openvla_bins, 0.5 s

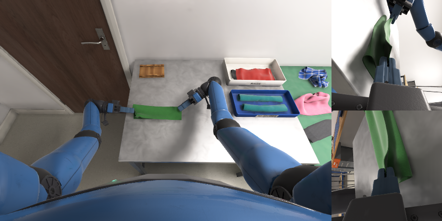R 83 -13 836, -79 58 19, 8 -20 98, 2. L -189 0 832, 99 12 6, 6 -2 -100, 2. Base. Head 0 60. Camera 756, 0 -50 -87

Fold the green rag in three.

134 124 122 131 134 132 67 122 128 124 128 122 119 48 128 128 128 128 128
